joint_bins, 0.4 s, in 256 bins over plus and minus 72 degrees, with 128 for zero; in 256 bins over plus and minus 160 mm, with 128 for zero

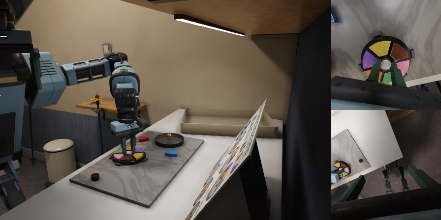R joints 154 5 -89 76 -59 101 -106, 464 27 1119, 0 0 -100, 0 -100 0, 110. L joints -19 107 36 120 91 -71 24, 417 396 820, 1 0 -100, -30 -95 0, 25. Torso joints 342. Base. Camera 1040 -140 1200, -61 75 -26, 78 63 -1

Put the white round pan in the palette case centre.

128 128 128 128 128 128 128 255 128 128 128 128 128 128 128 81 128 128 128 128
